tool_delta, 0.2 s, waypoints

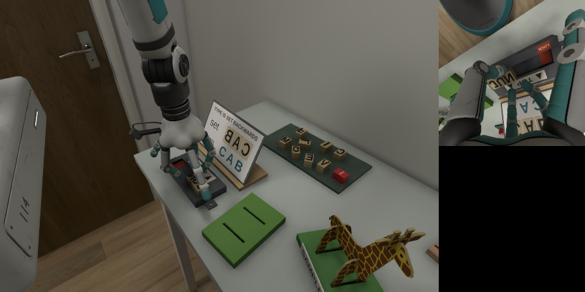R -99 427 471, 5 100 -3, 75 -2 66, 39, tips 0 -28 147, 109 -36 132, 16 22 146, -16 23 147, -109 -36 132. Base. Camera 482, -4 61 79, 100 7 0

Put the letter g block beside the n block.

R498501456500500502500t500500500i503499497m500500500r500500500l497499497 B500500500
